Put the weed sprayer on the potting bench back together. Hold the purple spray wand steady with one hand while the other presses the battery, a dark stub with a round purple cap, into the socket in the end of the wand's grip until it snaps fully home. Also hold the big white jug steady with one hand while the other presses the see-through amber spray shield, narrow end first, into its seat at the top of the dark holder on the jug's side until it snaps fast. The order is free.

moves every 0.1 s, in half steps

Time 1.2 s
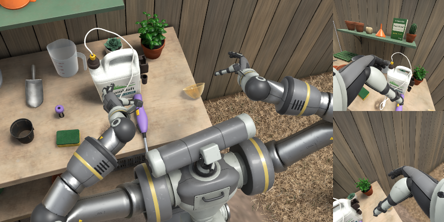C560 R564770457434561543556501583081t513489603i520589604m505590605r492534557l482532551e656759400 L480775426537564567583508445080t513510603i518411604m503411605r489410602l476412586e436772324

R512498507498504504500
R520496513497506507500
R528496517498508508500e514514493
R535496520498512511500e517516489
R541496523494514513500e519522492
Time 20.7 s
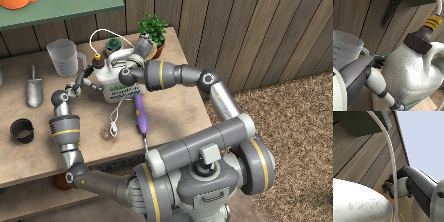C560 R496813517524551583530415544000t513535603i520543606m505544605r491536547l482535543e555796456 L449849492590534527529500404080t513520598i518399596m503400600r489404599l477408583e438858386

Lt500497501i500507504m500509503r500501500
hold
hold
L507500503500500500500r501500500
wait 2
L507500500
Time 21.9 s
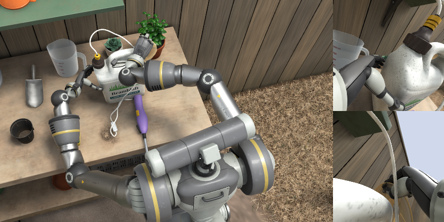C560 R496813517524551583530415544000t513535603i520543606m505543605r491536547l482535543e556796456 L449849492590534527529500404080t513520598i517399596m503400600r489403598l477408583e438858386

hold
hold
hold
hold
hold
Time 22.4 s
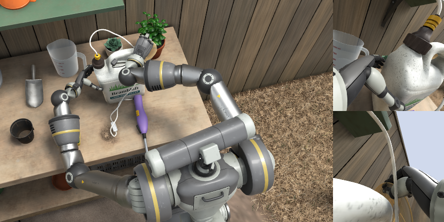C560 R496813517524551583530415544000t513535603i520543606m505543605r491536547l482535543e556796456 L449849492590534527529500404080t513520598i517399596m503400600r489403598l477408583e438858386

Lm501509502r500499500
hold
hold
Li500507504r500501500
hold
hold
hold
hold
hold
hold
hold
hold
hold
hold
Lr500499500
hold
hold
Lr500502501
hold
hold
hold
hold
hold
hold
hold
hold
hold
hold
Lr500503501
hold
hold
hold
hold
hold
hold
hold
hold
hold
hold
hold
hold
hold
hold
hold
hold
hold
Lt500497501i501507503
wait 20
Lt501497501i500506503m500508502
hold
hold
hold
hold
hold
hold
hold
hold
hold
hold
hold
hold
R496510498
R492512498499498498500e496516501
R493516497e497522502
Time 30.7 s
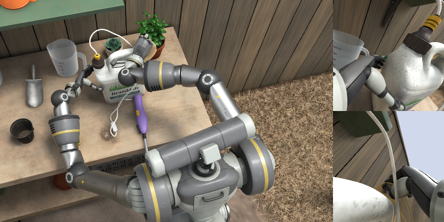C560 R495814517524551583530415544000t513535603i520543606m505544605r491536547l482535543e555797456 L449849492590534527529500404080t512520598i517398596m503400600r489404598l477408583e438858386

R498518497t508542467i491474484m498477483e499518503
R499520496
R499524496
R501526497
R499528496
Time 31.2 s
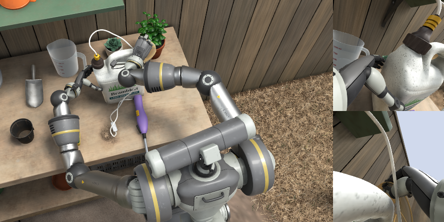C560 R495814516523551583529415544000t514537603i521545606m505545606r491537547l482535543e555799456 L448849491590534527529500404080t512520598i517398596m503400600r489404598l477408583e438858386

R499530498
R499534498
hold
hold
hold
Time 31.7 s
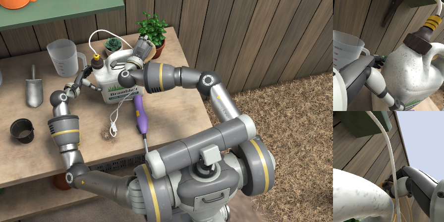C560 R495814515524551583529415544000t514538603i521545606m505546606r491537547l482535543e555799456 L448849491590534527528500404080t512520598i517398596m503400600r489404598l477408583e438858386

hold
hold
hold
hold
hold
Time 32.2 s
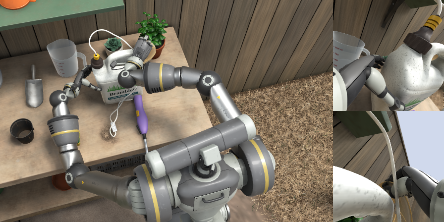C560 R495815515524551583529415544000t514538603i521545606m505546606r491537547l482535543e555799456 L447848491590534527529500404080t513520598i518398596m503400600r489403598l477408583e438858386

hold
hold
hold
hold
Lt500493503i500504502m500505501r501501500
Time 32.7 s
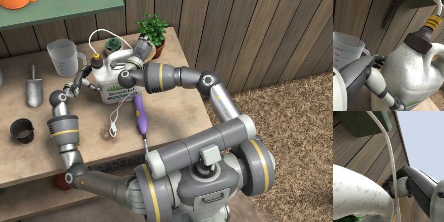C560 R495815515524551583529415544000t514538603i521545606m505546606r491537547l482535543e555799456 L447848491590534527529501404080t513520598i518398596m503399600r489403598l477408583e437858386

hold
hold
hold
Lt501494502i499507503m500508502r500502501
hold
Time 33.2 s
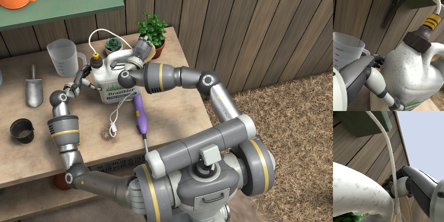C560 R495815515524551582529415544000t514537603i521545606m505545606r491537547l482535543e555799456 L447848491590534528530501404080t512520598i518396595m503398599r489401597l477408583e437858386

hold
hold
hold
hold
hold
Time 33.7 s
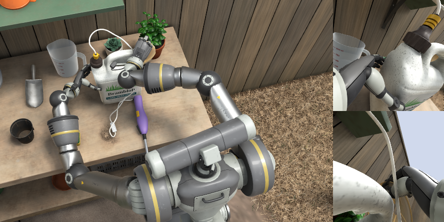C560 R495815515524551582529415544000t514537603i521545606m505545606r491537547l482535543e555799456 L447848491590534528530501405080t513520597i518396594m503398598r489401597l477408583e437858385

hold
hold
hold
hold
Lt502495503i500507504m500508503
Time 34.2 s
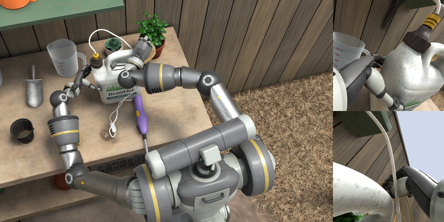C560 R495815514524551583529415544000t514537603i521545606m505545606r491537547l482535542e555799456 L448848491590535528530501404080t512520597i518396594m503398598r488401597l477408583e437858385

hold
hold
hold
hold
hold
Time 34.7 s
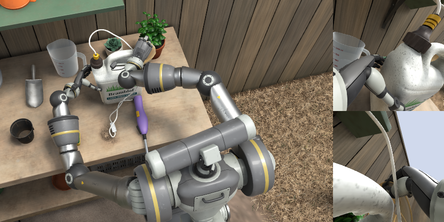C560 R495815514524551583529415544000t514537603i521545606m505545606r491537547l482535542e555799456 L448848491590534528530501404080t512521597i518397595m503399599r488401597l477408583e437858385

hold
hold
hold
hold
Lt504494502m500507502
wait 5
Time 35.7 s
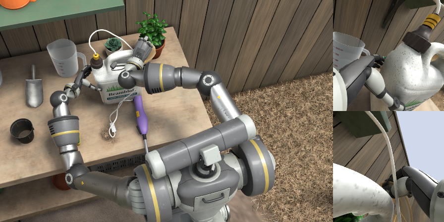C560 R495815514524551583529415544000t514537603i521545606m505545606r491537547l482535542e555799456 L448848491590534528530501404080t513520597i518397595m503398599r488401597l477408583e437858385

hold
hold
hold
hold
hold
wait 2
